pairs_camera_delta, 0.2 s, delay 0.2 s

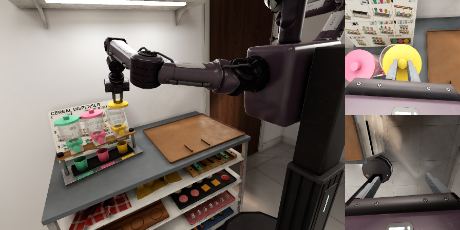R 703 -338 1112, 8 93 36, 85 -25 46, 110. L -281 -76 892, -17 70 70, 93 -12 36, 22. Base. Camera 1355, -8 -93 -36

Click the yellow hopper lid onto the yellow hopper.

R: position x=+0 y=+0 z=+0 | L: position x=-18 y=+6 z=+3 rotation rx=-0.1 ry=-0.9 rz=+2.1 grip=-22 | base forward=+0 left=+0 turn_left=+0.0
